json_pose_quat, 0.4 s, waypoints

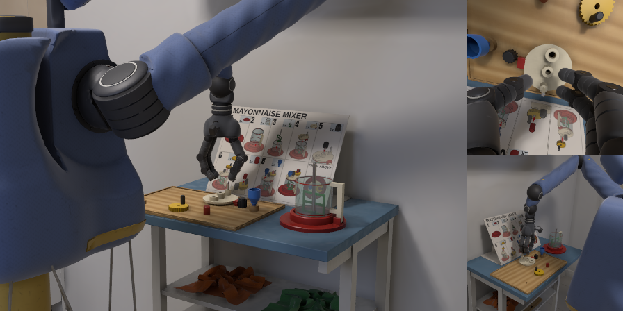R 587 -25 96, 1 0 -100, -31 95 0, 38, tips 0 -31 176, 15 29 178, -15 29 178. Camera -806 -1283 514, 74 64 -19, 66 -75 0
{"arm": {"position": [0.587, -0.025, 0.096], "rotation": [0.003, -0.157, 0.988, -0.001], "gripper": 0.038, "thumb": [0.000, -0.031, 0.176], "index": [0.015, 0.029, 0.178], "middle": [-0.015, 0.029, 0.178]}}

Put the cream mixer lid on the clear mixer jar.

{"arm": {"position": [0.587, -0.023, 0.055], "rotation": [0.003, -0.153, 0.988, -0.001], "gripper": 0.030, "thumb": [0.000, -0.027, 0.176], "index": [0.015, 0.027, 0.178], "middle": [-0.015, 0.026, 0.178]}}
